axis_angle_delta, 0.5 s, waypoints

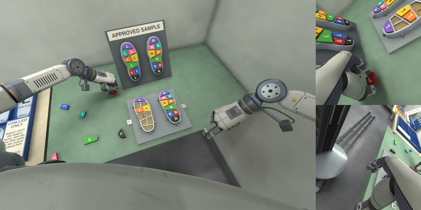R 365 -188 107, 0 1 -100, -49 87 1, 86, tips 15 -4 124, 24 98 126, 6 98 126, -10 40 66, -22 39 60. L 535 331 34, 0 0 -100, -58 82 0, 11, tips 15 -29 124, 16 -66 126, 7 -43 69, -9 -40 61, -21 -40 55. Base. Head 10 57. Camera 119 12 625, 53 9 -84, 17 -99 0

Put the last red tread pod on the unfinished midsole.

right position: 0.0 0.0 0.0; gripper: 8.7; thumb: 0.0 0.0 0.0; index: 0.0 0.0 0.0; middle: 0.0 0.1 0.0; ring: 0.0 0.0 0.0; little: 0.0 0.0 0.0
left position: -3.8 -5.2 3.9; rotation: 0.01 0.02 1.00 24.7; gripper: 0.0; thumb: 0.1 -1.0 -0.3; index: 0.1 1.1 -0.3; middle: 0.0 0.0 -0.5; ring: -0.1 0.0 -0.4; little: 0.0 0.0 -0.3
base: 0.0 0.0 0.0
